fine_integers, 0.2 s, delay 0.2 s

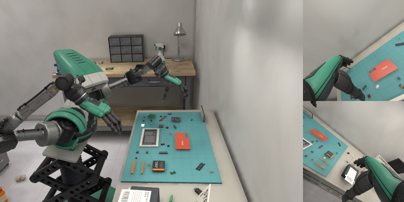R 337 -406 305, 0 0 -100, 100 0 0, 96, tips 15 -12 123, 21 106 124, 4 106 125, -13 107 122, -28 104 102. L 611 47 237, 0 0 -100, -100 0 0, 96, tips 15 12 123, 21 -106 124, 4 -106 125, -13 -107 122, -28 -104 102. Base. Camera 583 -1165 752, -8 91 -40, 100 6 -4
33723,-40633,30508,-22207,-22212,2,9600,1496,-1202,12307,2112,10563,12425,395,10631,12533,-1254,10666,12163,-2815,10434,10224,61135,4667,23673,22220,-22208,-7,9600,1511,1199,12309,2106,-10567,12423,400,-10622,12529,-1251,-10688,12155,-2812,-10440,10220,0,0,0

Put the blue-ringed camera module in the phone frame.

33721,-40621,30513,-22208,-22213,-1,9600,1492,-1200,12307,2113,10562,12425,393,10631,12533,-1256,10665,12164,-2816,10434,10224,61132,4683,23675,22222,-22208,-4,7505,1511,1199,12309,1584,-10567,12422,502,-4685,9343,-1148,-4567,9881,-2312,-5840,10420,-1,-3,0
